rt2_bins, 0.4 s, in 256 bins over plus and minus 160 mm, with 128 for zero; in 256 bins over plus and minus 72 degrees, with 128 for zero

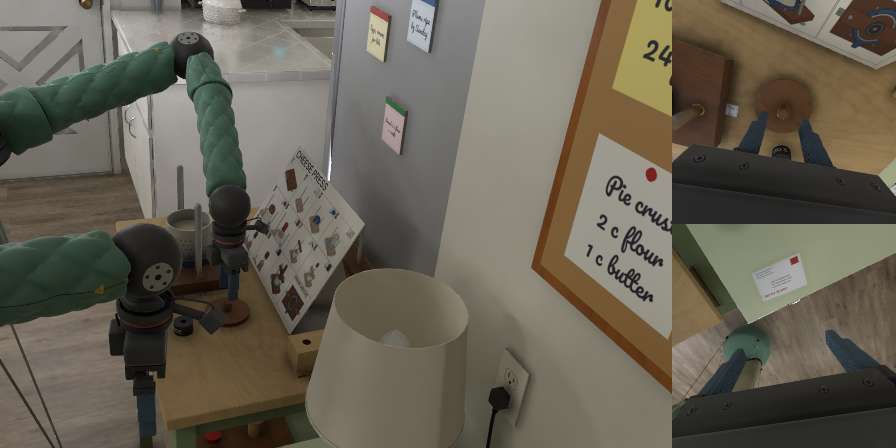R 497 -549 303, 0 0 -100, 0 -100 0, 110. L 623 27 71, 0 0 -100, 32 -95 0, 44. Base. Camera 564 -1275 968, 19 86 -48, 98 -17 9

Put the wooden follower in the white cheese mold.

0 128 128 128 128 128 128 0 128 128 106 128 128 128 154 128 128 128
